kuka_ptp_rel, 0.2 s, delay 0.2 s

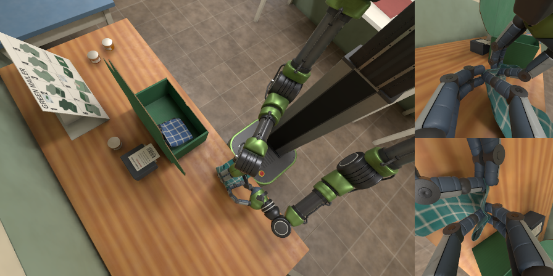R joints -24 16 82 7 -108 37, 565 -35 105, 45 -10 -89, 87 -18 47, 0, tips 0 -5 147, 12 6 148, -12 6 148. L joints 3 14 52 79 -96 -18, 573 22 113, 55 -82 -17, -83 -56 0, 0, tips 0 5 143, 12 -6 145, -12 -5 145. Torso joints 715. Base. Camera 765 -51 934, -28 -19 -94, -79 60 12

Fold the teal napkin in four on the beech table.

R: PTP_REL {A1 -1.04, A2 -1.78, A3 2.33, A4 -0.62, A5 0.37, A6 0.16}
R: GRIP(0.4)
L: PTP_REL {A1 0.52, A2 -2.07, A3 2.85, A4 -0.12, A5 -0.62, A6 0.69}
